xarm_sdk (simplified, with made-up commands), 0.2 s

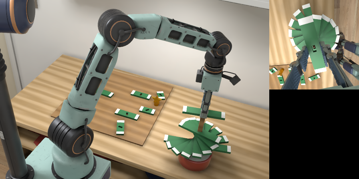R 406 -341 284, 0 0 -100, -98 -19 0, 33. Base. Camera -583 -447 1105, 73 29 -61, 39 -92 4
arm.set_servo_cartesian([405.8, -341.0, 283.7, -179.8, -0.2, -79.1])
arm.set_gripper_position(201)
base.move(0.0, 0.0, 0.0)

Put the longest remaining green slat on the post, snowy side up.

arm.set_servo_cartesian([405.8, -341.0, 276.7, -179.8, -0.2, -79.1])
arm.set_gripper_position(140)
base.move(0.1, 0.0, 0.0)
